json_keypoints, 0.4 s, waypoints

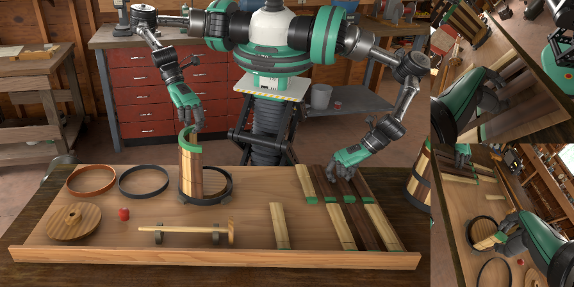R 492 -95 969, 3 1 -100, 40 92 2, 33, tips 15 23 125, 24 70 126, 6 71 126, -10 40 66, -22 39 60. L 313 350 795, 0 0 -100, -41 91 0, 29, tips 15 -25 124, 24 -69 125, 6 -69 125, -10 -42 57, -22 -42 51. Base. Camera 1251 368 1440, -76 -39 -52, -45 90 -1
{"right": {"points": [488.1, -95.9, 1088.6, 481.6, -118.9, 968.1, 502.5, -70.6, 969.2], "thumb": [15.2, 22.8, 124.7], "index": [23.7, 70.2, 125.6], "middle": [5.7, 70.7, 125.5], "ring": [-10.0, 40.1, 66.1], "little": [-21.6, 39.1, 59.8]}, "left": {"points": [312.8, 350.5, 914.8, 302.9, 372.6, 794.7, 323.1, 328.3, 794.8], "thumb": [15.1, -25.0, 124.0], "index": [23.9, -68.7, 125.3], "middle": [6.3, -68.8, 124.9], "ring": [-10.1, -41.5, 56.6], "little": [-21.8, -41.7, 51.5]}, "base": [0.0, 0.0, 0.000]}

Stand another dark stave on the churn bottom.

{"right": {"points": [488.4, -84.2, 1117.5, 479.4, -106.2, 997.0, 504.9, -59.9, 998.2], "thumb": [15.6, 23.0, 124.4], "index": [23.0, 70.9, 125.5], "middle": [5.5, 70.9, 125.3], "ring": [-10.0, 40.1, 66.2], "little": [-21.4, 39.1, 59.9]}, "left": {"points": [307.8, 311.2, 975.6, 334.2, 322.8, 857.9, 342.2, 290.3, 861.3], "thumb": [17.1, -46.8, 117.8], "index": [22.5, -57.1, 122.2], "middle": [6.2, -58.2, 120.9], "ring": [-10.3, -43.7, 55.5], "little": [-21.2, -41.2, 51.9]}, "base": [0.0, -0.1, 0.000]}
